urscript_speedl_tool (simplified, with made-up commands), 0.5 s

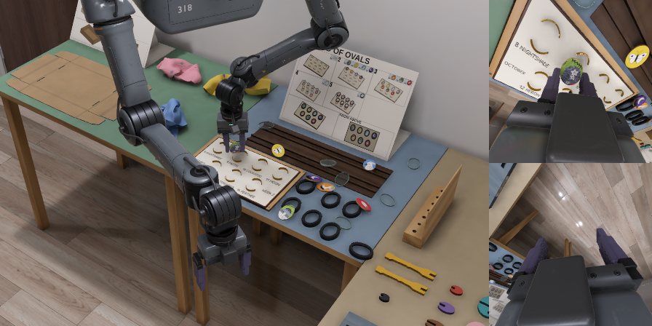R -49 1114 972, 0 100 0, -90 0 -43, 94. L -31 1301 1673, 7 100 0, 100 -7 -5, 39. Base. Camera 1361, 0 63 77, 100 0 0

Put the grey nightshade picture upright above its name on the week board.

right: speedl(in_tool([0.000, 0.000, 0.000, 0.00, 0.00, 0.00]), a=5)
right: rq_move(0)
left: speedl(in_tool([0.071, -0.105, 0.027, 0.08, -0.03, 0.99]), a=5)
left: rq_move(166)
set_base([0.000, 0.000, 0.000])
